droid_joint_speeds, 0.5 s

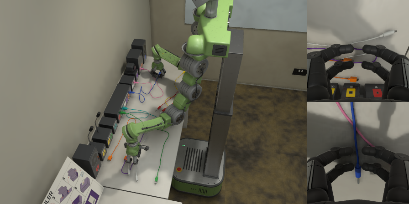R joints 21 -6 15 93 134 128 119, 411 -322 856, 0 1 -100, 99 -10 0, 14, tips 18 -15 131, 18 15 130, -18 15 131, -18 -15 131. L joints 51 6 21 84 124 144 -17, 350 526 924, 0 0 -100, 0 100 0, 14, tips 19 15 130, 18 -15 130, -18 -16 130, -18 15 130. Torso joints 817. Base. Camera -19 1357 2249, 20 -69 -70, -97 -24 -4

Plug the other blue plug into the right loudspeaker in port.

[0.01, 0.01, -0.03, -0.02, 0.04, -0.06, 0.03, 0.93, 0.000, 0.007, 0.000, 0.000, -0.009, 0.001, 0.000, -0.008, -0.001, 0.000, 0.009, 0.000, 0.00, 0.00, 0.00, 0.00, 0.00, 0.00, 0.00, 0.89, 0.000, 0.000, 0.000, 0.000, 0.000, 0.000, 0.000, 0.000, 0.000, 0.000, 0.000, 0.000, 0.000, 0.000, 0.000, 0.000]
